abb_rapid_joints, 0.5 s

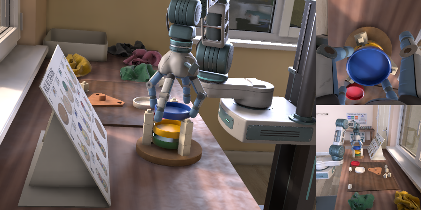R joints -1 -60 18 91 1 71 93, 421 349 136, 0 0 -100, 84 -55 1, 96, tips 0 -56 157, 99 0 155, 0 59 157, -98 0 156. Torso joints 465. Camera 650 1476 509, -15 -94 -31, -99 13 9
MoveAbsJ [-0.9,-60.1,17.8,90.9,0.9,71.3,93.2], vmax, fine, tool0;
g_MoveTo 96.1;
Set_thumb [0.0,-56.3,157.2];
Set_index [99.5,0.0,155.5];
Set_middle [0.0,58.8,157.4];
Set_ring [-97.6,0.0,155.6];
Set_torso [464.7];

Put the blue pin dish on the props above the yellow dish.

MoveAbsJ [-0.2,-60.8,19.0,93.4,0.7,67.6,93.5], vmax, fine, tool0;
g_MoveTo 81.6;
Set_thumb [0.0,-47.0,156.2];
Set_index [99.3,0.0,155.5];
Set_middle [0.0,44.8,155.7];
Set_ring [-97.6,0.0,156.1];
